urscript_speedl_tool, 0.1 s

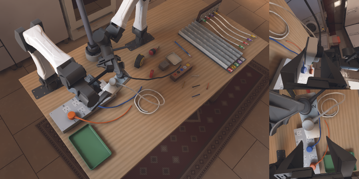R -82 780 496, 34 89 31, 66 0 -75, 75. L -11 772 579, 27 28 -92, -42 -82 -38, 51. Camera 1761, 5 84 54, 100 -6 0

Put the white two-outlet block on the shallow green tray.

speedl(in_tool([-0.020, -0.019, 0.038, 0.08, 0.01, 0.09]), a=5) # right
rq_move(1) # right
speedl(in_tool([0.000, 0.000, 0.000, 0.00, 0.00, 0.00]), a=5) # left
rq_move(115) # left
